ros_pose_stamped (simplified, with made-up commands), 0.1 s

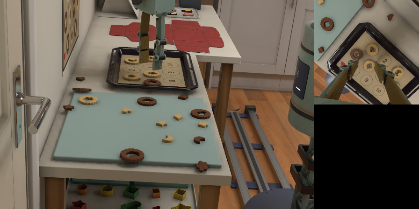R 638 -8 867, -1 1 -100, 56 -83 -1, 67. Camera 685 1638 1399, -4 -92 -39, -100 2 7
pose: {position: {x: 0.6377, y: -0.0077, z: 0.8668}, orientation: {x: -0.956, y: -0.293, z: 0.006, w: 0.005}}
gripper: {position: 0.0669}

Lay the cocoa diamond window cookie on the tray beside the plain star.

pose: {position: {x: 0.6406, y: 0.0503, z: 0.8668}, orientation: {x: -0.973, y: -0.230, z: 0.008, w: 0.011}}
